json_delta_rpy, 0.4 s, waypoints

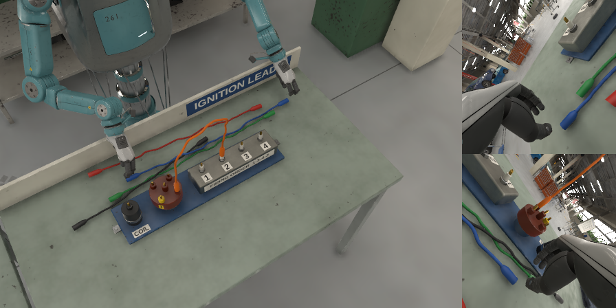R 502 -230 86, 6 -23 -97, 100 -2 7, 30, tips 15 24 125, 21 69 126, 4 69 125. L 509 463 85, 7 23 -97, -100 1 -7, 29, tips 15 -25 124, 21 -69 125, 4 -69 125. Base. Camera 1338 -361 1390, -45 30 -84, 54 84 2

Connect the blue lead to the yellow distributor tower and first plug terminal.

{"right": {"position": {"x": -0.9, "y": 1.9, "z": -24.9}, "rotation": {"roll": -0.3, "pitch": 0.1, "yaw": 0.1}, "thumb": {"thumb_x": 0.2, "thumb_y": -0.1, "thumb_z": 0.0}, "index": {"index_x": 0.0, "index_y": 0.1, "index_z": 0.0}, "middle": {"middle_x": 0.0, "middle_y": -0.5, "middle_z": 0.0}}, "left": {"position": {"x": -0.7, "y": 0.1, "z": -24.5}, "rotation": {"roll": 0.5, "pitch": 0.2, "yaw": 0.1}, "thumb": {"thumb_x": 0.1, "thumb_y": 0.3, "thumb_z": 0.0}, "index": {"index_x": -0.2, "index_y": 0.7, "index_z": 0.0}, "middle": {"middle_x": 0.0, "middle_y": -0.1, "middle_z": 0.0}}, "base": {"forward": -0.2, "left": 0.0, "turn_left": 0.0}}
